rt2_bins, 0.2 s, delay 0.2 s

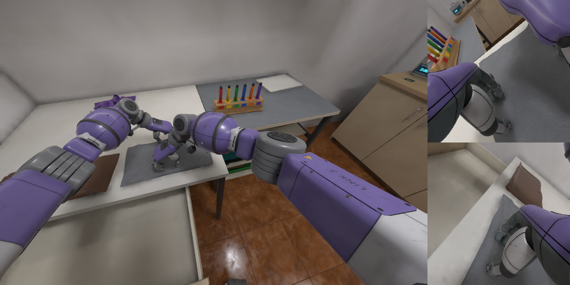R 472 185 819, 0 0 -100, -26 97 0, 40, tips 15 20 124, 21 74 125, 4 74 125, -12 75 122. L 610 219 818, 4 1 -100, -26 97 0, 40, tips 15 -19 124, 24 -75 125, 6 -75 125, -10 -40 66. Base. Head 0 49. Camera 159 0 1327, 66 0 -75, 0 -100 0

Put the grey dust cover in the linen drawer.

0 128 128 127 128 128 128 150 128 128 128 128 128 128 128 128 128 128 128 128 128 129 127 128 128 128 148 128 128 128 128 128 128 128 128 128 128 128 128 128 128 128 128 128
